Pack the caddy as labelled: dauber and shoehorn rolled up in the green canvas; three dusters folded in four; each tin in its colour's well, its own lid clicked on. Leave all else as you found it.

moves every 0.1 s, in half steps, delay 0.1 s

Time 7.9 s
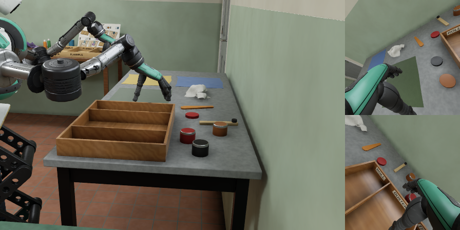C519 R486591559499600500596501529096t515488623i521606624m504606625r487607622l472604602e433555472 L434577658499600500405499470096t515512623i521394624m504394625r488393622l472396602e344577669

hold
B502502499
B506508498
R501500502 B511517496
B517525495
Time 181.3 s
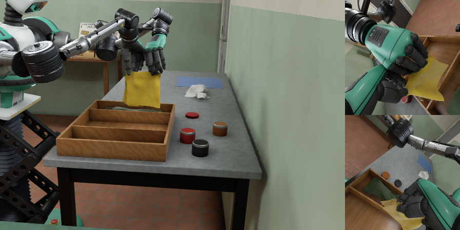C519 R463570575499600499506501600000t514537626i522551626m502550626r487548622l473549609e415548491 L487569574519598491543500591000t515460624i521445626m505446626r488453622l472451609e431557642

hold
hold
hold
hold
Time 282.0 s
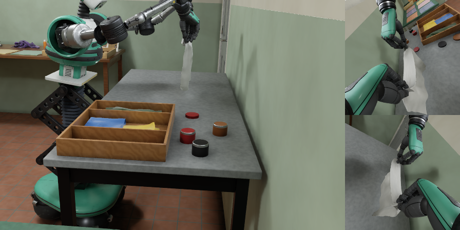C519 R519551677500600500549500587000t514543624i522552626m504546623r487547622l472549609e442536619 L522551721500600500467500594000t514463625i521450626m503449626r488453622l473451609e461543791

hold
hold
hold
hold
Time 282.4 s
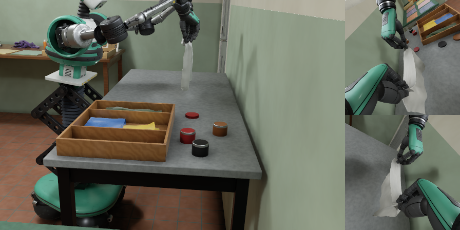C519 R519551677500600500549500587000t514543624i522552626m504546623r487547622l472549609e442536619 L522551721500600500467500594000t514463625i521450626m503449626r488453622l473451609e461543791

hold
hold
hold
hold
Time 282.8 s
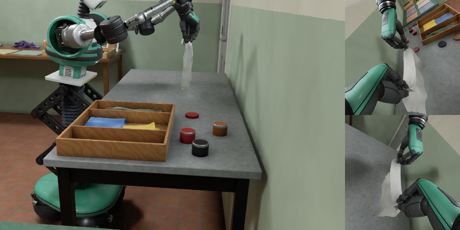C519 R519551677500600500549500587000t514543624i522552626m504546623r487547622l472549609e442536619 L522551721500600500467500594000t514463625i521450626m503449626r488453622l473451609e461543791

hold
hold
hold
hold
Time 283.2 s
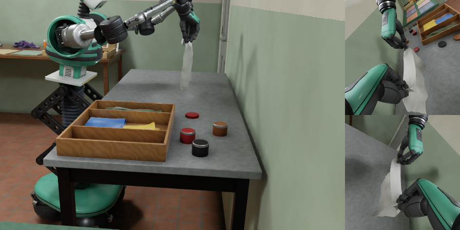C519 R519551677500600500549500587000t514543624i522552626m504546623r487547622l472549609e442536619 L522551721500600500467500594000t514463625i521450626m503449626r488453622l473451609e461543791

hold
hold
hold
hold
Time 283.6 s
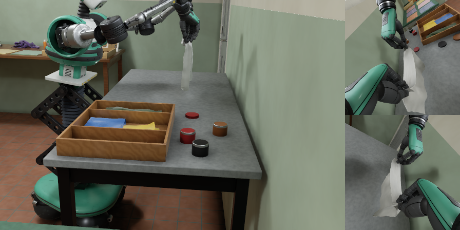C519 R519551677500600500549500587000t514543624i522552626m504546623r487547622l472549609e442536619 L522551721500600500467500594000t514463625i521450626m503449626r488453622l473451609e461543791

hold
hold
hold
hold
R488500501500498500500 L487498502500502500500
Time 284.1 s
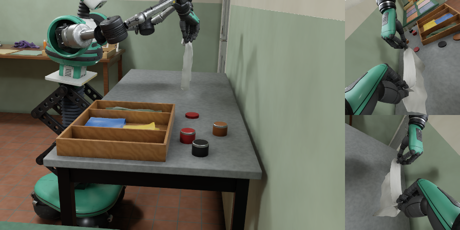C519 R519551677500600500549500587000t514543624i522552626m504546623r487547622l472549609e442536619 L522551721500600500467500594000t514463625i521450626m503449626r488453622l473451609e461543791

R474500501 L473498504
R458500500500496500500 L460500506500504500500e491506529
R447500501500494500500 L449500507e487506536
R442504502 L444500508500506500500
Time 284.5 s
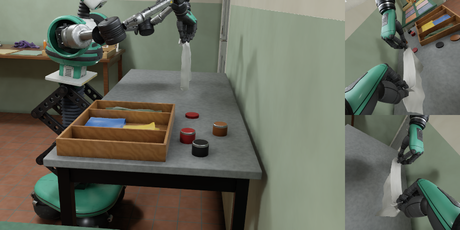C519 R513551677500600500547500588000t514543624i522552626m504546623r487547622l472549609e439537614 L516551721500600500469500595000t514463625i521450626m503449626r488453622l473451609e459544797

R443504503500496500500 L444500508
R445506502500494500500e474504470 L446502506501506502500
R444506500501494502500e471502469 L447504508501506502500
R443506499 L445504509
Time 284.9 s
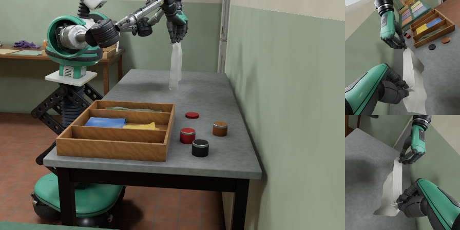C519 R501552678501600500544500590000t514543624i522552626m504546623r487547622l472549609e433538607 L505551723500600500473500596000t514463625i522450626m503449626r488453622l473451609e456547804

R446508499498498501500 L445506509498502501500
R446512499 L445508509
R446514499 L446512511501502502500i497521490
R447518498501500502500 L446518511
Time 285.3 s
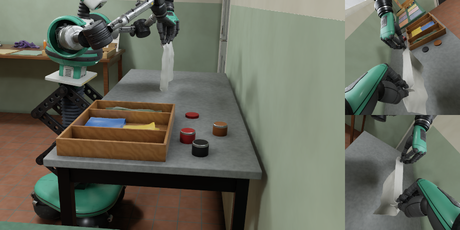C519 R487554678501600500542500591000t514544623i522553626m504547623r487547622l472549609e426540601 L491553725500600500474501597000t514463625i522449626m503449626r488453622l473451609e452549811

R450520499 L451520510e476506532
R459516497 L460516509
R472512498 L471512508
R486506498i496476489 L486508505
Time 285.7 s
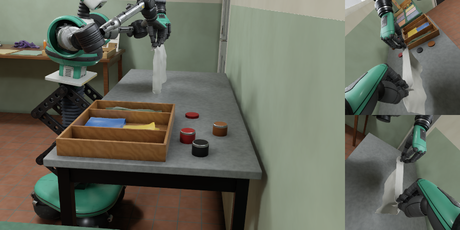C519 R479558678500600500542500591000t514544623i523554627m504547624r487547622l472549609e421542597 L483557726500600500475500597000t514463625i522449626m503450626r488453622l473451609e447551816

R498502497 L498502504
hold
hold
hold
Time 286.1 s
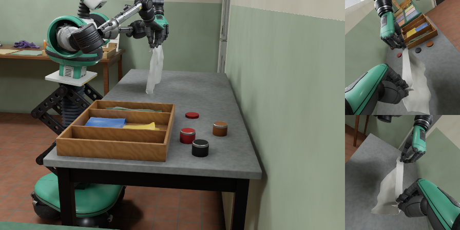C519 R478558678500600500542500591000t514544623i523554627m504547624r487547622l472549609e421542596 L482557726500600500474500597000t514463625i522449626m503450626r488453622l473451609e447551816

hold
hold
hold
hold
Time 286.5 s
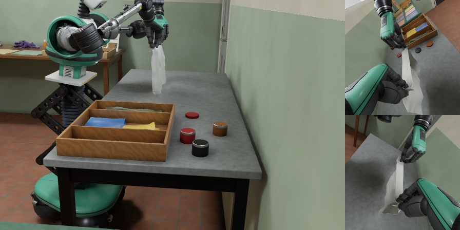C519 R478558678500600500542500591000t514544623i523554627m504547624r487547622l472549609e421542597 L482557726500600500474500597000t514463625i522449626m503450626r488453622l473451609e447551816

hold
hold
hold
hold
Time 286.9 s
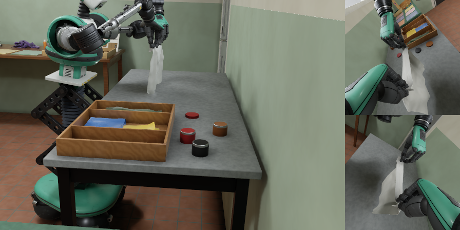C519 R478558678500600500542500591000t514544623i523554627m504547624r487547622l472549609e421542597 L482557726500600500474500597000t514463625i522449626m503450626r488453622l473451609e447551816

hold
hold
hold
hold
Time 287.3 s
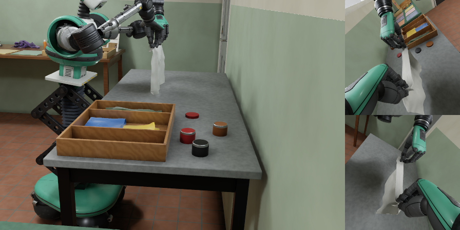C519 R478558678500600500542500591000t514544623i523554627m504547624r487547622l472549609e421542597 L482557726500600500474500597000t514463625i522449626m503450626r488453622l473451609e447551816

hold
hold
hold
hold
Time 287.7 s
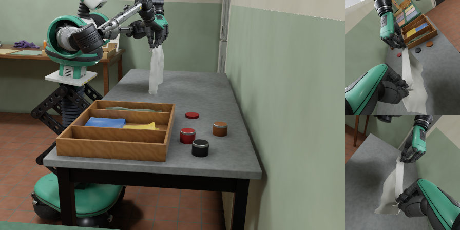C519 R478558678500600500542500591000t514544623i523554627m504547624r487547622l472549609e421542597 L482557726500600500474500597000t514463625i522449626m503450626r488453622l473451609e447551816

hold
hold
hold
R508508494 L508506501
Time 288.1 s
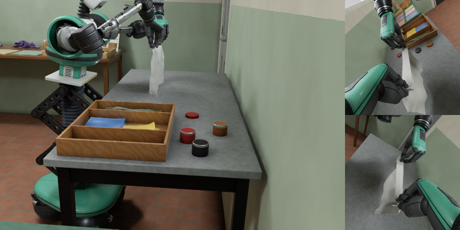C519 R478558678500600500542500591000t514544623i523554627m504547624r487547622l472549609e421542597 L482557726500600500474500597000t514463625i522449626m503450626r488453622l473451609e447551816

R515518494 L514516500
R524526495 L524526500502500499500
R532532497 L532532500
R538534495 L537534501
